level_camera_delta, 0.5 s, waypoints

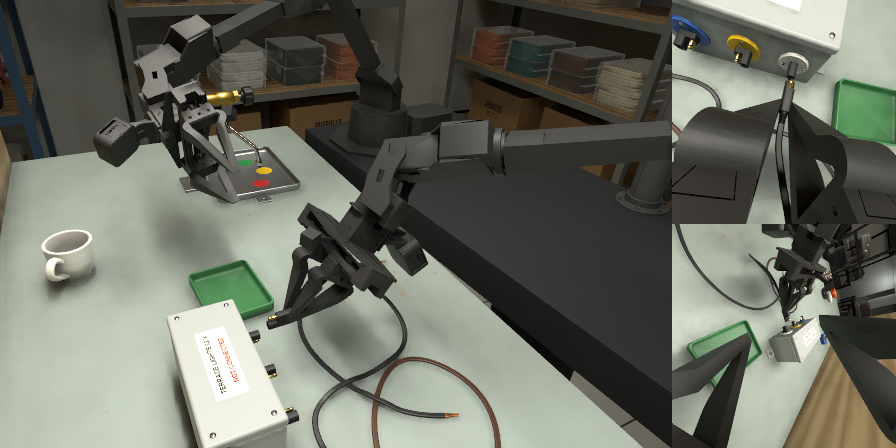R -126 281 561, 60 46 -65, 15 -87 -47, 66. L -34 372 427, -54 79 -29, -46 1 89, 8. Camera 1256, 2 52 86, 100 -3 0

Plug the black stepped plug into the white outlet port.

R500500500500500500499 L494517498497500501492
